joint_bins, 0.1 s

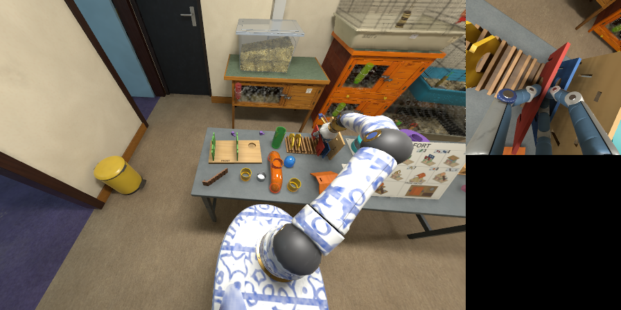R joints 47 59 29 70 -25 33 72, 666 -314 100, 42 -6 -91, -1 -100 6, 0, tips 0 -11 146, 2 4 144, -4 4 143. Torso joints 530. Base. Camera 13 156 784, 58 4 -82, 7 -100 0

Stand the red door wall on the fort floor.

128 120 131 133 129 135 123 66 128 128 128 128 128 128 128 128 128 128 128 128 128
